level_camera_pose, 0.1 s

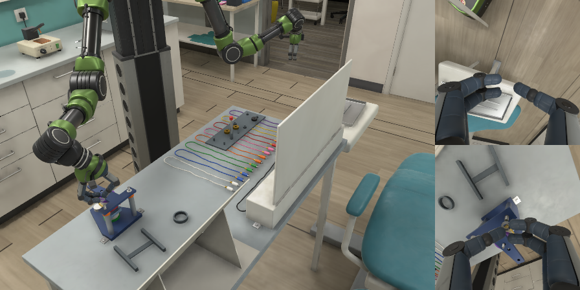R -372 754 862, 5 100 2, -91 6 -40, 3, tips 0 -11 130, 12 11 131, -12 6 129. L 371 728 1881, 0 100 0, 34 0 94, 17, tips 0 18 130, 12 -17 131, -12 -16 130. Base. Camera 909, -2 55 83, 100 3 0
R407689465505600502409506460003t500500500i500500500m500500500 L593682720500600500534500594017t500500500i500500500m500500500 B500500500

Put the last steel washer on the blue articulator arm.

R407690465505600502409506460000t500503498i500496498m500501500 L593682720500600499534501594017t500499500
